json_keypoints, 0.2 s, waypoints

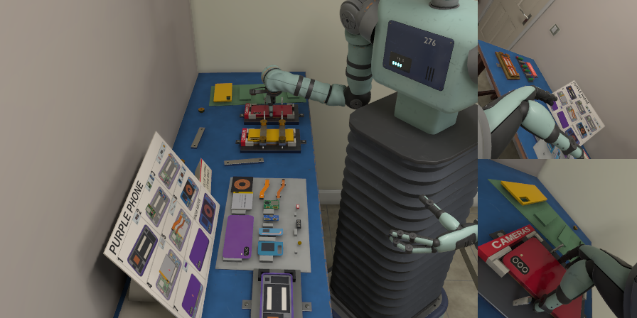R 106 -554 850, 0 1 -100, -61 -79 -1, 51, tips 13 -4 104, 13 82 105, 6 37 53. L 418 292 1108, 17 -98 6, -94 -15 29, 81, tips 13 10 103, 18 -89 104, 3 -89 105. Base. Camera 984 622 1688, -42 -69 -59, -83 55 -5
{"right": {"points": [106.9, -555.4, 969.9, 128.2, -525.9, 850.1, 84.5, -582.3, 849.7], "thumb": [13.0, -4.3, 104.5], "index": [12.8, 81.9, 105.3], "middle": [5.6, 37.5, 53.0]}, "left": {"points": [397.0, 409.5, 1101.7, 370.5, 284.0, 1123.1, 465.5, 299.2, 1093.8], "thumb": [12.7, 10.2, 103.3], "index": [17.8, -89.0, 104.3], "middle": [3.4, -89.5, 105.3]}, "base": [0.0, 0.0, 0.000]}

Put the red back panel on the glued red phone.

{"right": {"points": [106.8, -555.8, 977.0, 129.9, -524.1, 857.2, 82.7, -585.0, 856.8], "thumb": [13.0, -9.3, 103.5], "index": [12.7, 86.9, 104.4], "middle": [5.6, 37.0, 53.3]}, "base": [0.1, 0.1, 0.000]}
